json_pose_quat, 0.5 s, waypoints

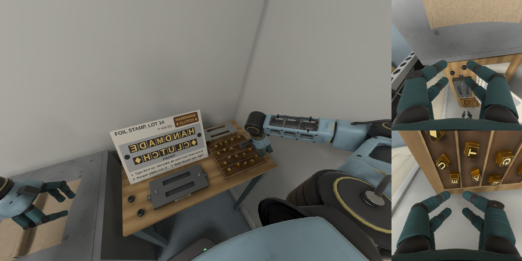R 317 -516 934, -11 -46 -88, 98 -22 -1, 21, tips 19 -19 131, 19 18 131, -19 18 131, -19 -18 131. L 421 262 1019, -8 -28 -96, 96 -27 0, 33, tips 19 25 131, 19 -24 131, -19 -24 131, -19 24 131. Base. Head -28 45. Camera 124 -40 1458, 62 -34 -71, -48 -88 0
{"right": {"position": [0.317, -0.516, 0.934], "rotation": [0.149, 0.757, 0.607, -0.190], "gripper": 0.021, "thumb": [0.019, -0.019, 0.131], "index": [0.019, 0.018, 0.131], "middle": [-0.019, 0.018, 0.131], "ring": [-0.019, -0.018, 0.131]}, "left": {"position": [0.421, 0.262, 1.019], "rotation": [0.089, 0.789, 0.596, -0.118], "gripper": 0.033, "thumb": [0.019, 0.025, 0.131], "index": [0.019, -0.024, 0.131], "middle": [-0.019, -0.024, 0.131], "ring": [-0.019, 0.024, 0.131]}, "base": [0.000, 0.000, 0.000], "head": [-0.497, 0.785]}

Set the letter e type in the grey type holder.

{"right": {"position": [0.314, -0.516, 0.911], "rotation": [0.149, 0.758, 0.606, -0.189], "index": [0.019, 0.019, 0.131], "middle": [-0.019, 0.019, 0.131], "ring": [-0.019, -0.019, 0.131]}, "left": {"position": [0.421, 0.263, 1.019], "rotation": [0.088, 0.790, 0.596, -0.118], "thumb": [0.019, 0.024, 0.131]}}
